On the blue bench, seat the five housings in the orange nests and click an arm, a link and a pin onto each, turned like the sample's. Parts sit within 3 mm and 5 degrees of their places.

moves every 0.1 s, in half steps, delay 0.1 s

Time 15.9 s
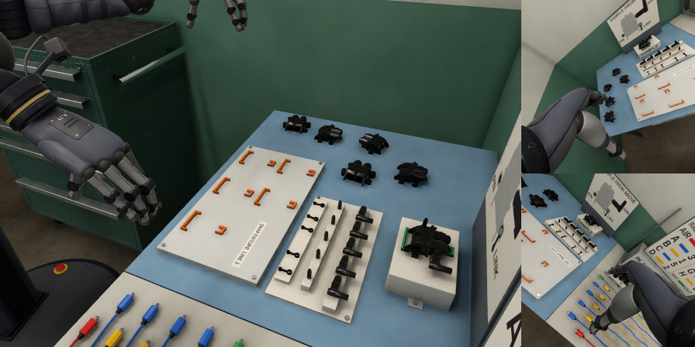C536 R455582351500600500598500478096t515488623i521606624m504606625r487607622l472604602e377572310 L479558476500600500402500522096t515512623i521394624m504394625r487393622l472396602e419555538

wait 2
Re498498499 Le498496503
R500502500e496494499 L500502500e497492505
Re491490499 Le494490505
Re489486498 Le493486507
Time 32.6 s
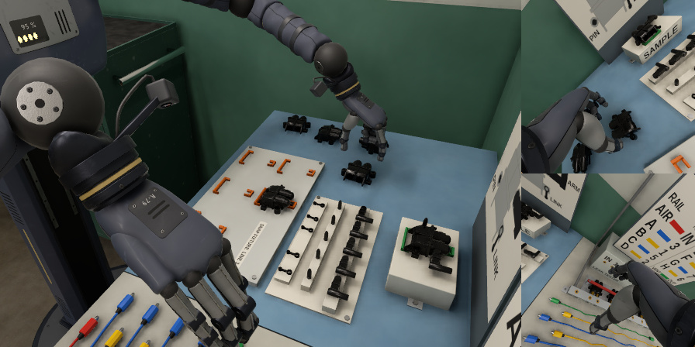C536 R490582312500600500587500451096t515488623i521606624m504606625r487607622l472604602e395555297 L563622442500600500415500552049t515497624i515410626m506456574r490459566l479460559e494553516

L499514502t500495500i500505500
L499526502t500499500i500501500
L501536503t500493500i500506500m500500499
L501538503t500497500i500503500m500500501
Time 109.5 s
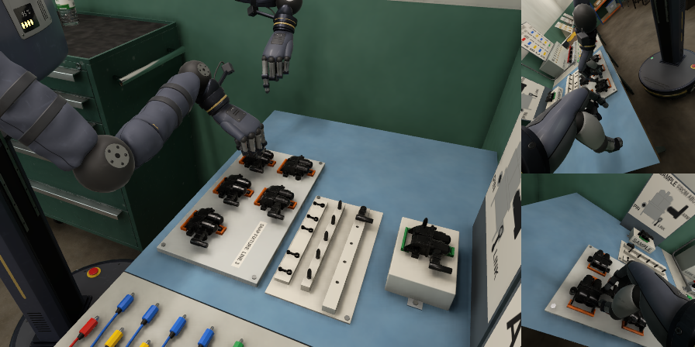C536 R498626449511599510588495452011t515528624i516565626m506543574r490540566l478539559e441588381 L512607510500600500533500594045t515494624i515412626m506456574r490460566l478461560e449540542

hold
hold
R502508497
R503516495
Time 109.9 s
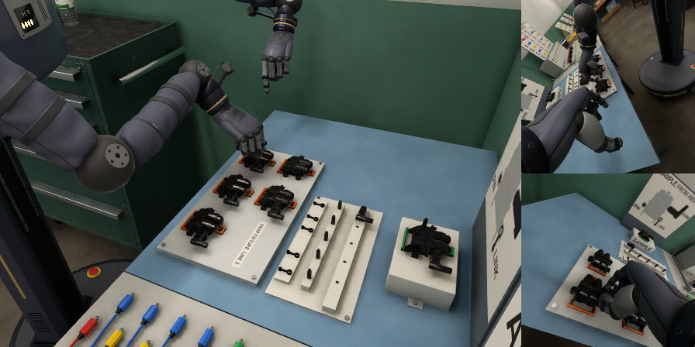C536 R498627449511599510588495452011t515528624i516565626m507543574r490540566l478539559e440588381 L512607510500600500533500594045t515494624i515412626m506456574r490460566l478461560e449540542

R503520495
R499522497501500503500
R498526499i499502500
R497530501i499503501e498502499
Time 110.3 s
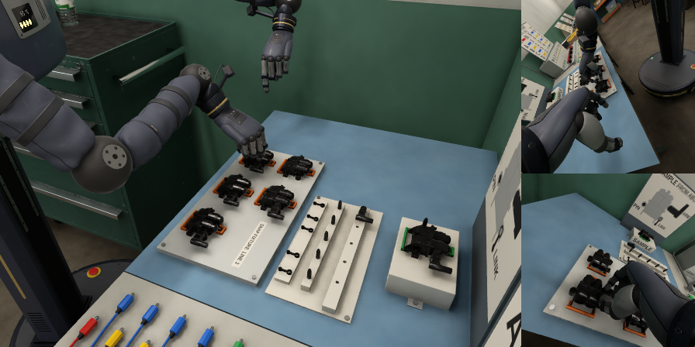C536 R499628448512599510588494452010t515528624i515563624m507544574r490540566l478539559e440588381 L511607510501600500533500594045t515494624i515412626m506456574r490460566l478461560e449540542

R497530501i499504501
R497528501499500504500i499504502
Ri499505502
Ri499506502
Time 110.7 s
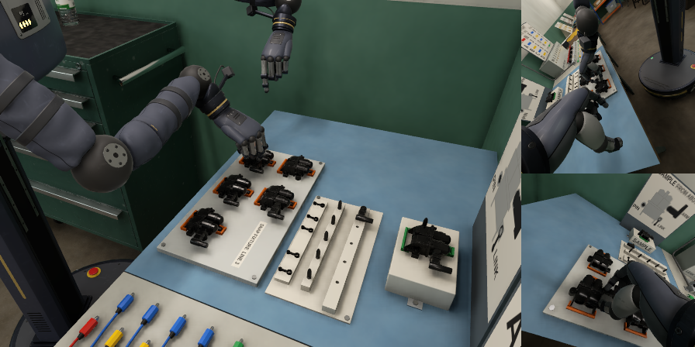C536 R499628448513599510587493452010t515528624i515563624m507544574r490540566l478539559e441588381 L511607510501600500534500594045t515494624i515412626m506456574r490460566l478461560e449540542

R498524499i499506502
R501496496i499507502
R511468488
R545462463i499503501
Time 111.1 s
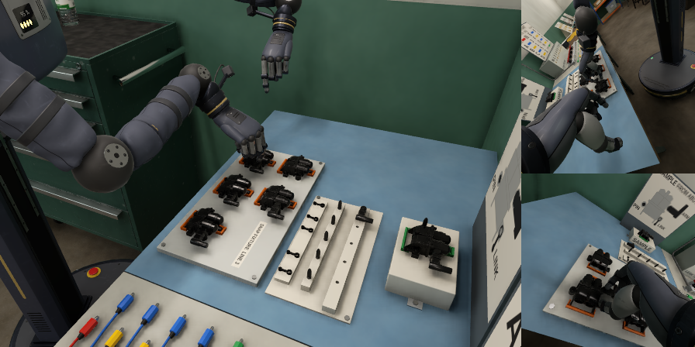C536 R500626448511599509588495452013t515528624i515569626m507544574r490540566l478539559e442587380 L512608510500600500533500594045t515494624i515412626m506456574r490460566l478461560e449540542

R574474437497500501500i500498499e530474460
R590490421i500496499e531470454
R594496419498500499500e526470458
R593500420498500499500e522472464
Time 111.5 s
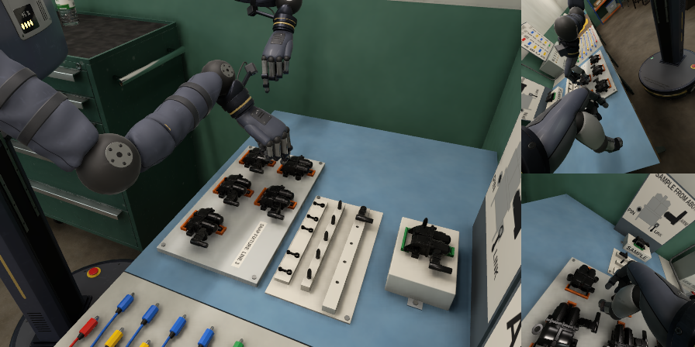C536 R517622432510599508588494452012t515528624i515566625m507544574r490540566l478539559e448581371 L512607510500600500533500594045t515494624i515412626m506456574r490460566l478461560e449540542

R592500422497500498500i500499500e523472470
R592500422
R593498420497498498500
R592498422
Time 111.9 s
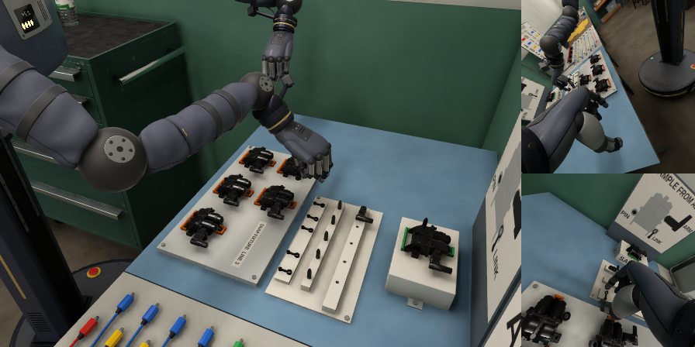C536 R540622414511599505588493453011t515528624i515565626m507544574r490540566l478539559e453575367 L512607510500600500533500594045t515494624i515412626m506456574r490460566l478461560e449540542

R589500423497500498500
R574506437
R553512454
R527510477498500499500
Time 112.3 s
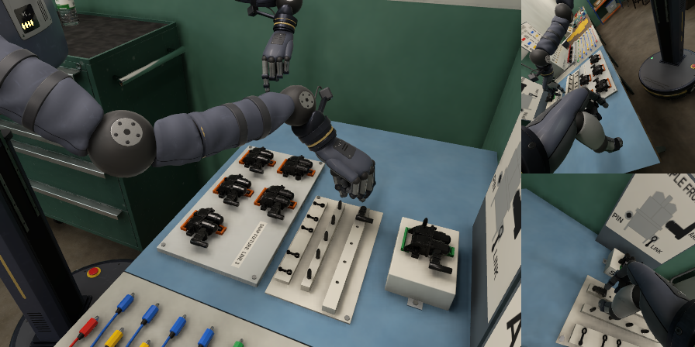C536 R553624402511599504588492453011t515528624i515565626m507544574r490540566l478539559e457569368 L512607510500600500533500594045t515494624i515412626m506456574r490460566l478461560e449540542

hold
R500500500
hold
R500502500
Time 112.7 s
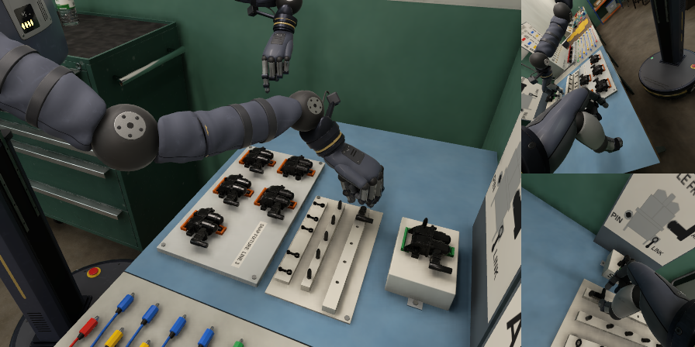C536 R554624401512599504588491453011t515528624i515565626m507544574r490540566l478539559e458569369 L512607510500600500533500594045t515494624i515412626m506456574r490460566l478461560e449540542

R505512506
R511522512
R511526512500498500500
R509526508
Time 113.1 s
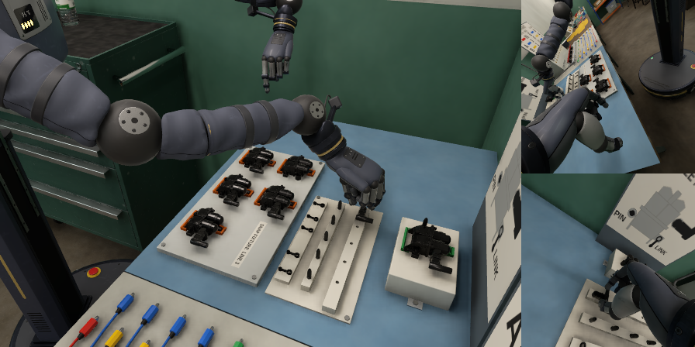C536 R556629403511599504588492454011t515528624i515565626m507544574r490540566l478539559e459568373 L512607510500600500533500594045t515494624i515412626m506456574r490460566l478461560e449540542

R505524503
R502518501
R500510500
R498504499
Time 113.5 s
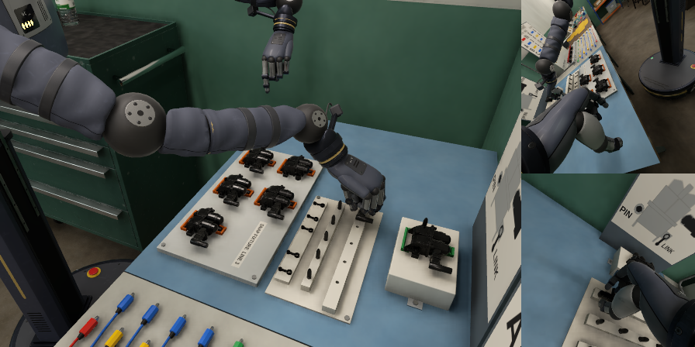C536 R557632403511599504588492454011t515528624i515565626m507544574r490540566l478539559e459568377 L512607510500600500533500594045t515494624i515412626m506456574r490460566l478461560e449540542

hold
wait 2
Rt500504500i500495500
hold
Rt500504500i501494500
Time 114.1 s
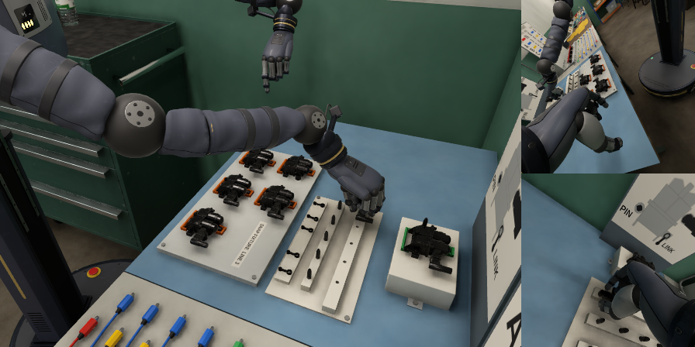C536 R557632403512599504588491454008t515530624i515563626m507544574r490540566l478539559e459568377 L512607510500600500533500594045t515494624i515412626m506456574r490460566l478461560e449540542

Rt500504500i501494500
R500500500i501494500
Rt500501500i500499499
Rt501503499i501495498
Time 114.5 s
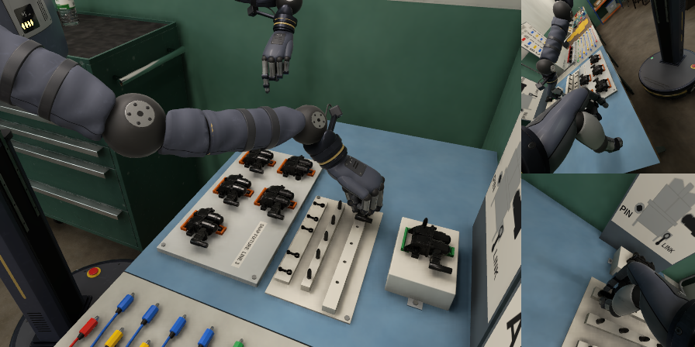C536 R557632403512599504588491454003t515533624i516558626m507544574r490540566l478539559e459568377 L512607510500600500533500594045t515494624i515412626m506456574r490460566l478461560e449540542

Rt501508498i501491497m500500497r500500498l501500498
Rt501511496i502488496r500500497
Rm500500497r500500497l501500497
Rt501511497i502488496m500500497r500500497
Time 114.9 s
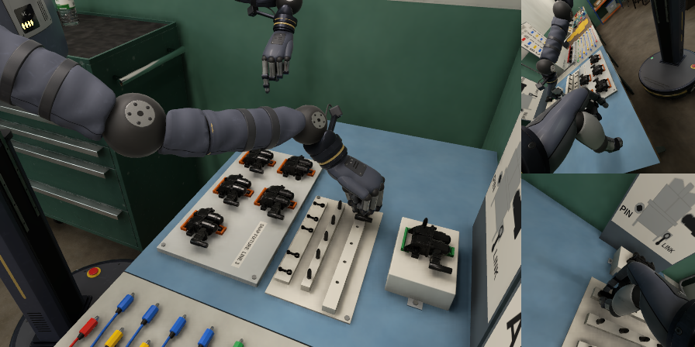C536 R557632403512599504588491454002t515534624i516557625m507544571r490540563l479539557e459568377 L512607510500600500533500594045t515494624i515412626m506456574r490460566l478461560e449540542

Rm500500497r500500497l500500498
Rm500500497r500500497l500500498
hold
Rm500500497r500501497l500501498
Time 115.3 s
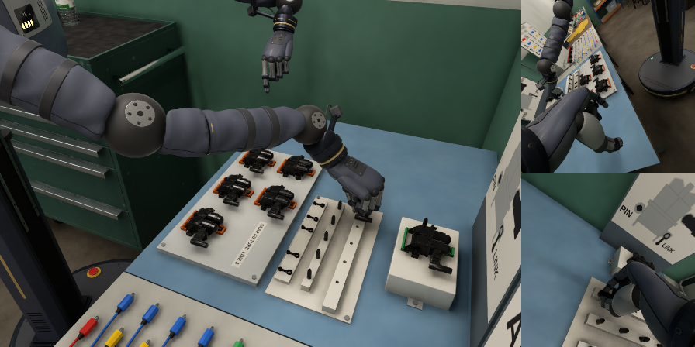C536 R557632403512599504588491454002t515534624i516557626m507544567r490540560l479540554e459568377 L512607510500600500533500594045t515494624i515412626m506456574r490460566l478461560e449540542

R500496500
R500488500m500500497l500501498
R496468502m500500497r499501498l500501498
R493444507e502492468
